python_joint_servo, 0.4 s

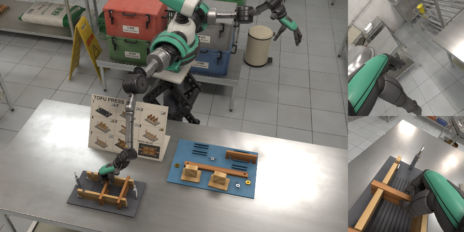R joints 68 103 -130 58 90 -54 143, -60 -829 860, 2 -26 -96, -99 -11 1, 1, tips 15 35 124, 16 58 125, 7 45 63, -10 42 56, -22 42 51. L joints 91 21 -49 82 50 -105 42, 574 91 1274, 0 0 -100, -100 0 0, 96, tips 15 12 123, 21 -106 124, 4 -106 125, -13 -107 122, -28 -104 102. Torso joints 332. Base. Camera 612 -1699 2330, -25 68 -69, 93 36 1
right.servo_j([1.179, 1.804, -2.265, 1.005, 1.572, -0.940, 2.500])
right.gripper.move(0.001)
right.move_thumb(0.015, 0.035, 0.124)
right.move_index(0.016, 0.058, 0.125)
right.move_middle(0.007, 0.045, 0.063)
right.move_ring(-0.010, 0.042, 0.056)
right.move_little(-0.022, 0.042, 0.051)
left.servo_j([1.587, 0.365, -0.860, 1.422, 0.868, -1.826, 0.734])
left.gripper.move(0.096)
left.move_thumb(0.015, 0.012, 0.123)
left.move_index(0.021, -0.106, 0.124)
left.move_middle(0.004, -0.106, 0.125)
left.move_ring(-0.013, -0.107, 0.122)
left.move_little(-0.028, -0.104, 0.102)
torso.move(0.332)
base.move(0.000, 0.000, 0.000)

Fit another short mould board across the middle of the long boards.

right.servo_j([1.174, 1.817, -2.241, 1.017, 1.557, -0.952, 2.500])
right.gripper.move(0.003)
right.move_thumb(0.015, 0.034, 0.124)
right.move_index(0.016, 0.059, 0.125)
right.move_ring(-0.010, 0.041, 0.056)
right.move_little(-0.021, 0.041, 0.051)
